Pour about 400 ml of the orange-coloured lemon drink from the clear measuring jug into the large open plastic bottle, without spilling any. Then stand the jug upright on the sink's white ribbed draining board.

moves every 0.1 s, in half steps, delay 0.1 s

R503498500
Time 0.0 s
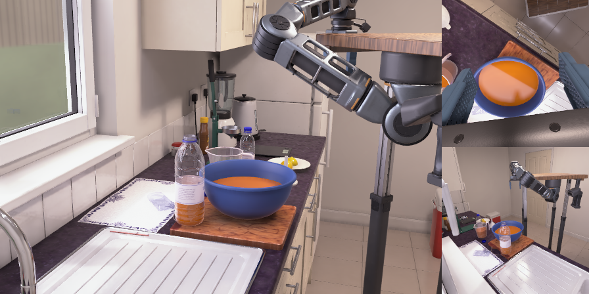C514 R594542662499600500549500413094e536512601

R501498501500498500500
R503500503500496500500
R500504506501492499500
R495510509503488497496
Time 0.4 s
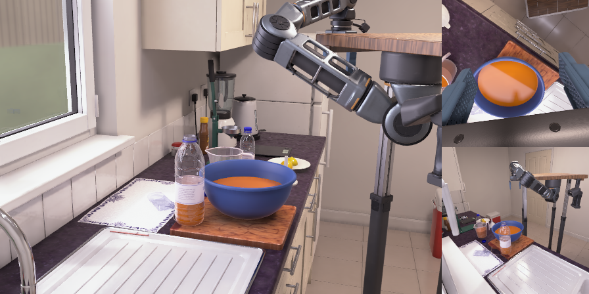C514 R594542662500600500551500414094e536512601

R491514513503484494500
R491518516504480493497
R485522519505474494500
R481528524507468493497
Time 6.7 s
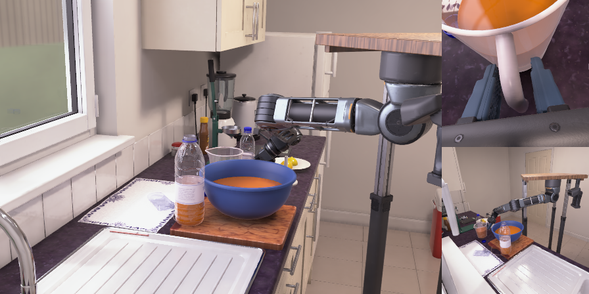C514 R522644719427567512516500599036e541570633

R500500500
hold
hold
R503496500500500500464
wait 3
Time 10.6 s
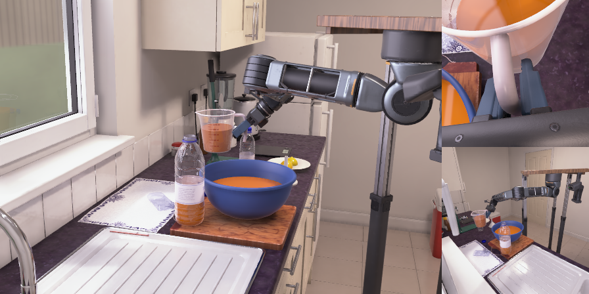C514 R514603705429570511515500599016e530538616

R527468411498496496500e474470430
R528470410500496494500e477472427
R528468407500496494500e480472424
R530468405498496496500e484472426
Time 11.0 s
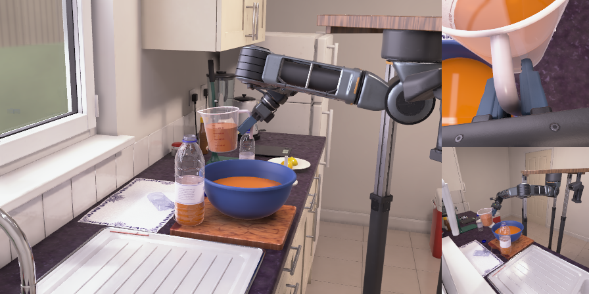C514 R519596683435575509513499599016e523530596

R531470407498498496500e487474423
R530470408500498494500e489476420
R528468407500496494500e493476418
R526470410498496493500e498476419
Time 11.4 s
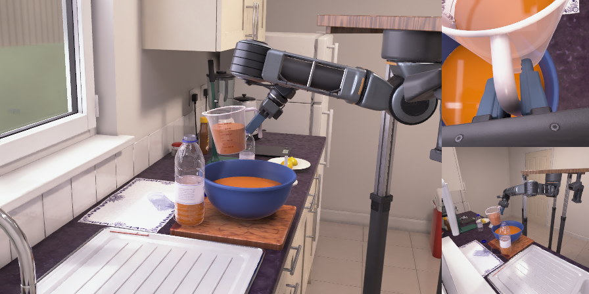C514 R525591663440580507511499599016e520525578

R522470414498496493500e500476416
R518470419498496493500e503480416
R514472429498496493500e505488421
R507474436500496492500e508490420
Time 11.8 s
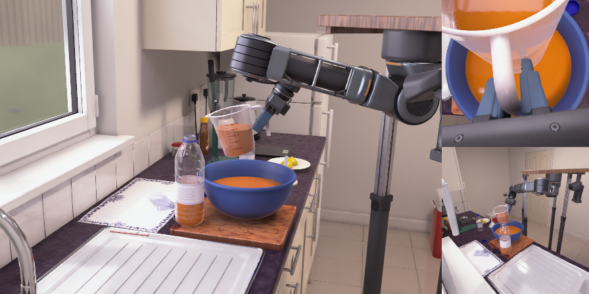C514 R529586644448585504508500600016e521522560

R499474442499496489500e512490424
R493474445499496489500e514496426
R491476454499496489500e514500434
R490478458499496489500e516500441
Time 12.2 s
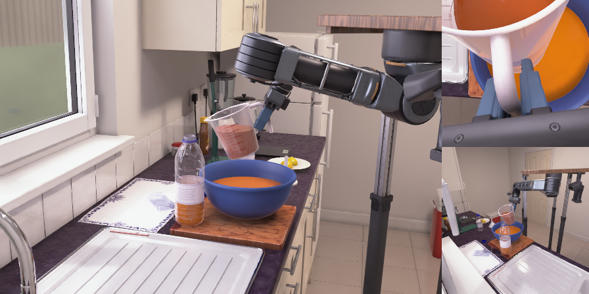C514 R528582631458591503505500600016e524522544

R489478465500496492500e513502450
R490480469500496492500e512502460
R492482476500496494500e511496470
R495484482500498497500e510494477
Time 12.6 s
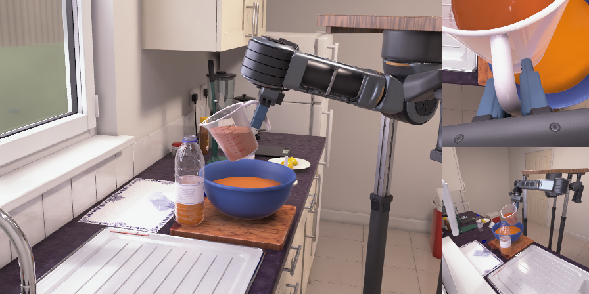C514 R526579624467595501502500600016e526523536

R498486487500498500500e506498481
R498490493500500500500e504500490
Re503496494
hold
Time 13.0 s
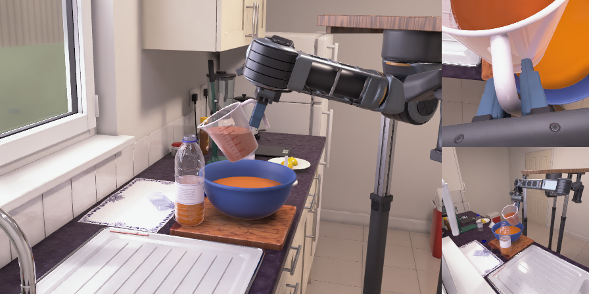C514 R524578621472596501501500600016e527524532

R503490500
hold
hold
hold
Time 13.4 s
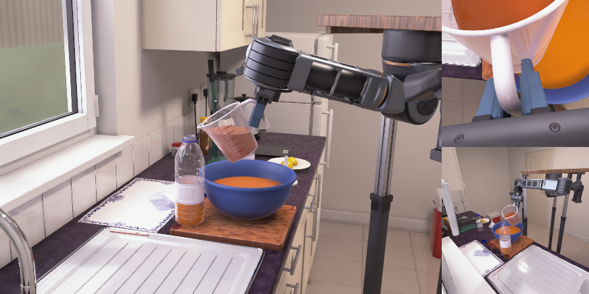C514 R524578621472596501501500600016e527523532

R501492501
R501494501
hold
hold
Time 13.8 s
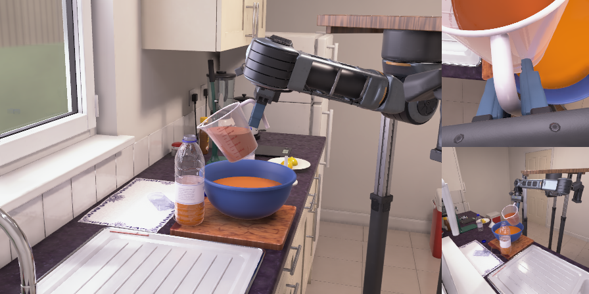C514 R524578621472596501501500600016e527523532

hold
hold
hold
hold
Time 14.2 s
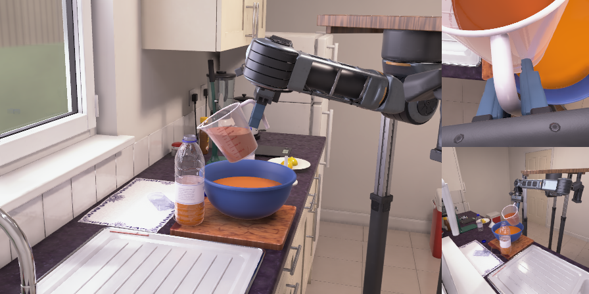C514 R524578621472596501501500600016e527523532

hold
hold
R499490501500500503500
R496488502499500501500
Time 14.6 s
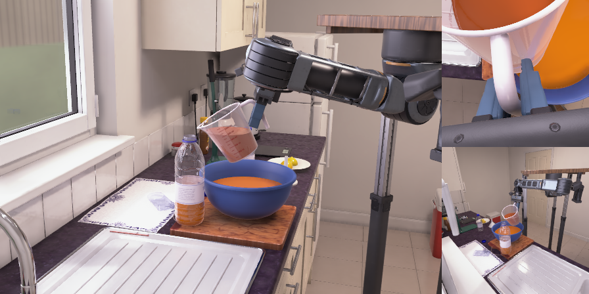C514 R524578621472596501501500600016e527524532

R493488499499500501500
R490488499500500500500
R486490501
R484490499500500500500
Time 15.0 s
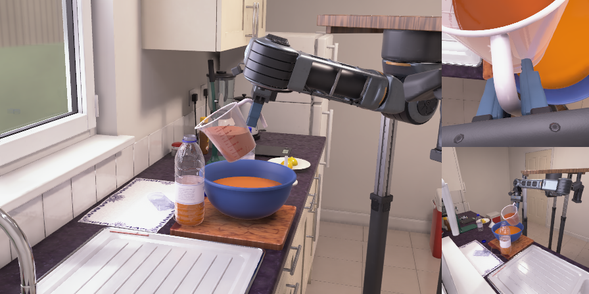C514 R522578621474597500501500600016e527524532

R484492499500500500500
R487494499500500500500
R492494500
R496494502500500503500
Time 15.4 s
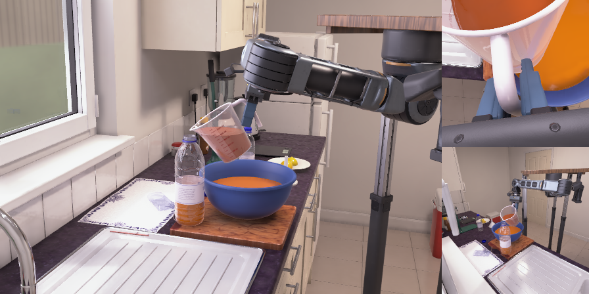C514 R518578621478597500501500600016e527525531

R499490501500500500500
R501486499500500497500
R503484500500498497500
R503484500501500499500
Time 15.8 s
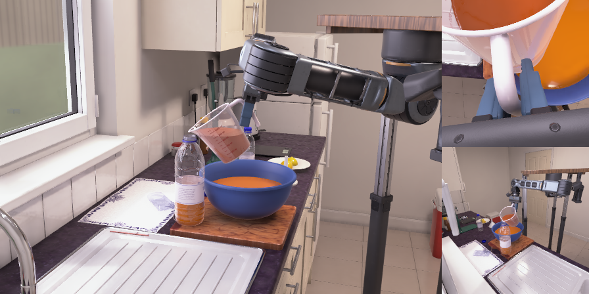C514 R517578621481598500501500600016e527526531

R501484501501500499500
R500484500500500497500
R501484501499500499500
R501486501500500500500
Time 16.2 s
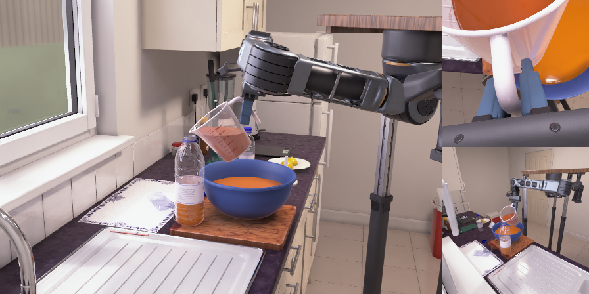C514 R517576621485599500501500600016e527526531

hold
hold
R503490500500500503500
hold
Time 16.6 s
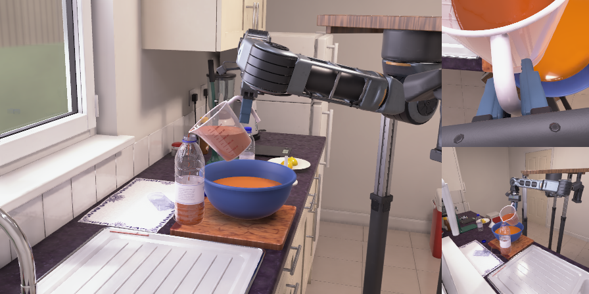C514 R517575621487599500501500600016e527526532

R501490499500500503500
hold
R501492501499500501500
hold
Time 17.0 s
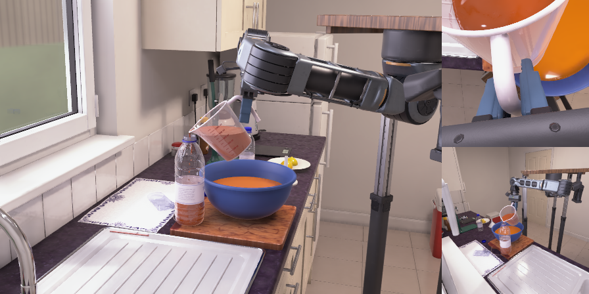C514 R517575621488599500501500600016e527526532

R501490501500500503500
hold
hold
hold
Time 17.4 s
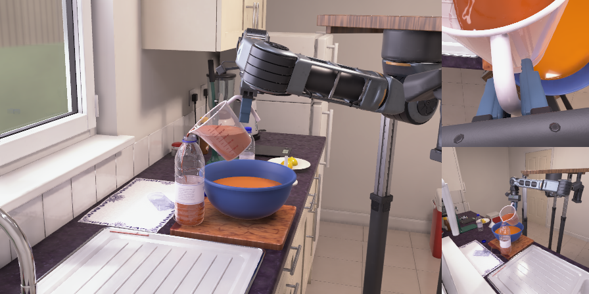C514 R517575621489599500501500600016e527526532

R503490500500500503500
hold
hold
R501490501501500501500
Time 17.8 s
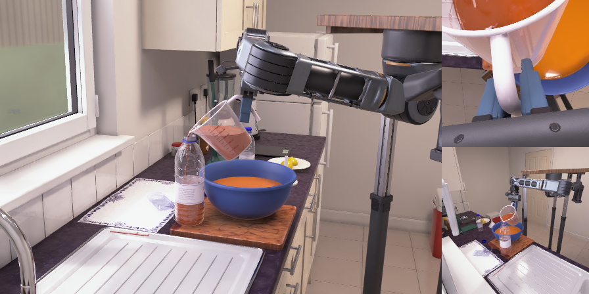C514 R517575621489599500501500600016e527526532

hold
hold
hold
R503492500499500501500
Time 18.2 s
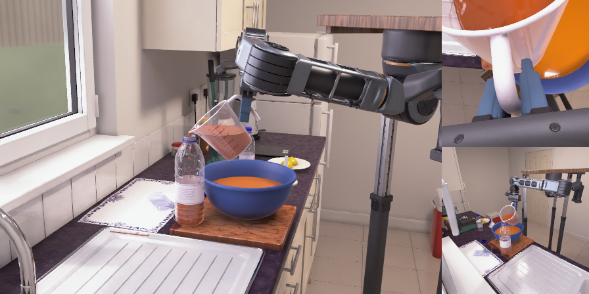C514 R517574621490599501501499600016e527526532

hold
hold
R501490499
hold
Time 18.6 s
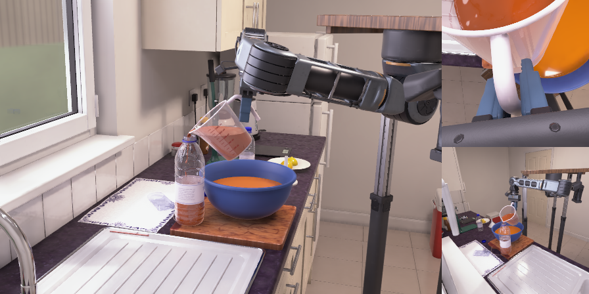C514 R517574621490600500501500600016e527526532

hold
R501490501
hold
hold
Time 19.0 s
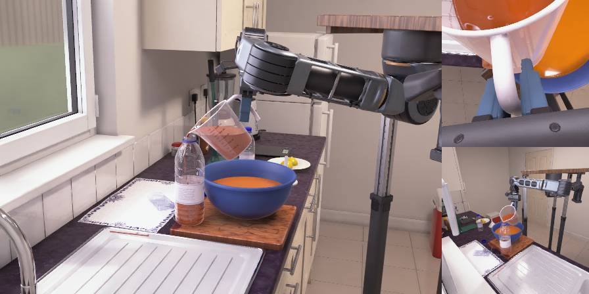C514 R517574621490600500501500600016e527526532

R503492500500500500500
hold
hold
R501490501
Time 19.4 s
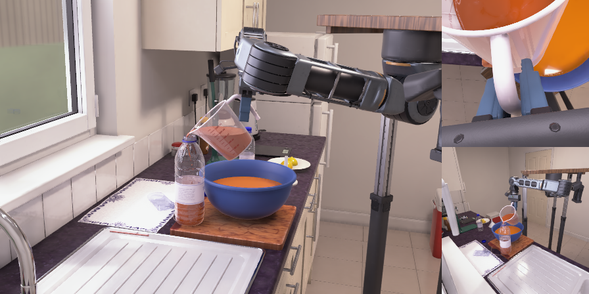C514 R517574621492600500501500600016e527526532

hold
R503490500
hold
hold
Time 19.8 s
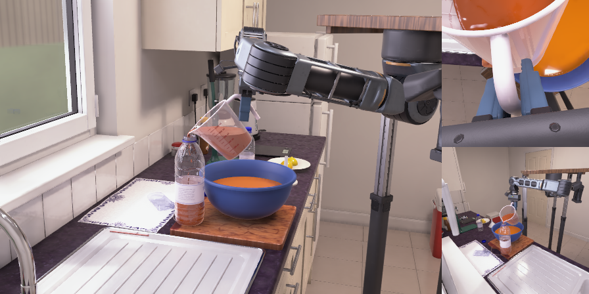C514 R517574621492600500501500600016e527526532

hold
hold
R501490501
R501490501500500500500
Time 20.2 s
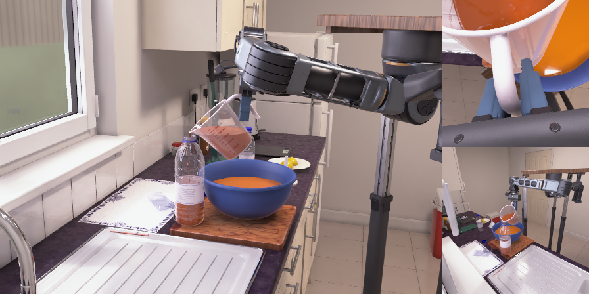C514 R517574621492600500501500600016e527526532

hold
hold
hold
R501490499
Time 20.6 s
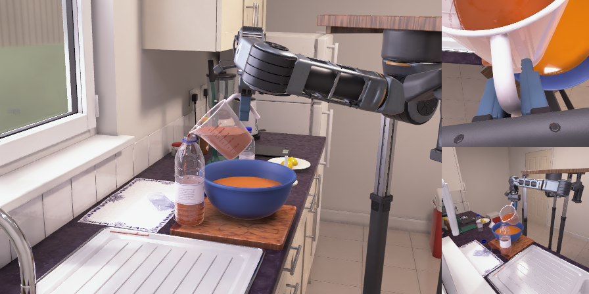C514 R517574621493600500501500600016e527526532

hold
hold
hold
hold
